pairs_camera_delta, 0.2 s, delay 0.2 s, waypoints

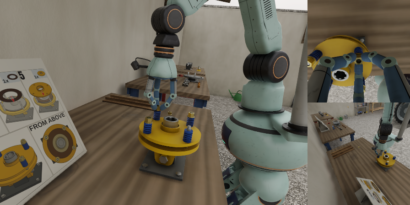R 14 8 586, -10 95 29, 75 -12 65, 12, tips 0 -14 146, 12 7 146, -12 7 146. Base. Camera 1145, 11 -95 -28

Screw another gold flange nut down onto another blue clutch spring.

position x=+0 y=+0 z=+0 rotation rx=-0.2 ry=+2.4 rz=+0.7 grip=+2 thumb thumb_x=+0 thumb_y=-2 thumb_z=+0 index index_x=+2 index_y=+1 index_z=+0 middle middle_x=-2 middle_y=+2 middle_z=+0 | base forward=+0 left=+0 turn_left=+0.0
